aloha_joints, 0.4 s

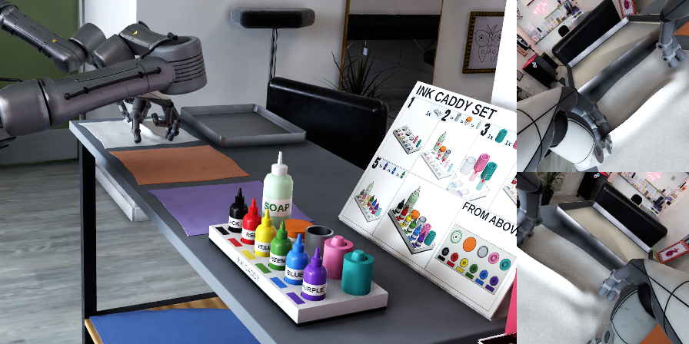R joints 99 30 -75 93 -115 90 -89, 598 67 16, 0 -1 -100, 99 -13 1, 67, tips 12 9 134, 26 93 136, 7 92 135, -11 43 71. L joints 99 79 -102 126 63 -48 68, 629 248 16, 0 0 -100, -97 23 0, 7, tips 18 -47 130, 25 -73 135, 7 -67 133, -11 -44 64. Torso joints 486. Base. Camera -294 -1547 525, 58 76 -31, 81 -59 6
[1.735, 1.384, -1.785, 2.200, 1.093, -0.846, 1.186, 0.06, 0.018, -0.047, 0.130, 0.025, -0.073, 0.135, 0.007, -0.067, 0.133, -0.011, -0.044, 0.064, 1.730, 0.527, -1.311, 1.627, -2.010, 1.564, -1.559, 0.65, 0.012, 0.009, 0.134, 0.026, 0.093, 0.136, 0.007, 0.092, 0.135, -0.011, 0.043, 0.071, 0.486, 0.000, 0.000, 0.000]

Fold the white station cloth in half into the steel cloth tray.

[1.734, 1.382, -1.787, 2.199, 1.098, -0.847, 1.182, 0.19, 0.015, -0.032, 0.134, 0.026, -0.071, 0.135, 0.007, -0.070, 0.135, -0.011, -0.045, 0.066, 1.726, 0.527, -1.311, 1.623, -2.006, 1.562, -1.562, 0.65, 0.012, 0.009, 0.134, 0.026, 0.093, 0.136, 0.007, 0.094, 0.136, -0.011, 0.043, 0.071, 0.485, 0.000, 0.000, 0.000]
